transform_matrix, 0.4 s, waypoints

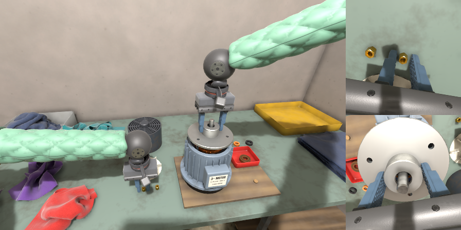R 543 -324 243, 0 0 -100, 22 98 0, 58. L 565 -78 16, 0 0 -100, 22 97 0, 23. Camera 146 -36 567, 81 -31 -50, -36 -93 0
right matrix: -0.976 0.216 0.000 0.543 0.216 0.976 0.001 -0.324 0.001 0.001 -1.000 0.243; gripper: 0.058
left matrix: -0.975 0.224 -0.003 0.565 0.224 0.975 -0.002 -0.078 0.003 -0.002 -1.000 0.016; gripper: 0.023

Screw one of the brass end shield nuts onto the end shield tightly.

right matrix: -0.975 0.221 0.004 0.543 0.221 0.975 0.000 -0.324 -0.004 0.001 -1.000 0.223; gripper: 0.048
left matrix: -0.977 0.212 -0.001 0.565 0.212 0.977 0.002 -0.078 0.001 0.002 -1.000 0.017
